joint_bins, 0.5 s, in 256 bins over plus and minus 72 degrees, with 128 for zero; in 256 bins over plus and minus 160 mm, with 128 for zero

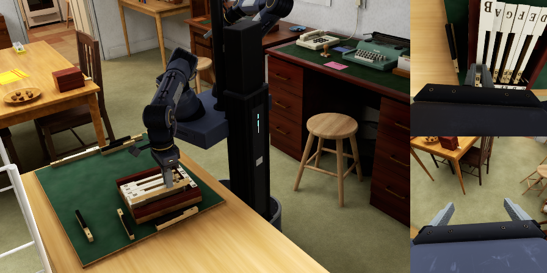R joints 13 -44 -14 137 13 37 119, 296 -308 247, 80 14 -59, 23 -97 9, 110. L joints -19 -50 -122 46 -31 82 127, -351 619 100, 0 0 -100, 93 -36 0, 11. Torso joints 461. Base. Camera -1220 1289 844, 63 -61 -48, -73 -68 -9

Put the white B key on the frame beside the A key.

128 128 128 128 128 128 128 255 128 128 128 129 128 127 129 0 128 128 128 128
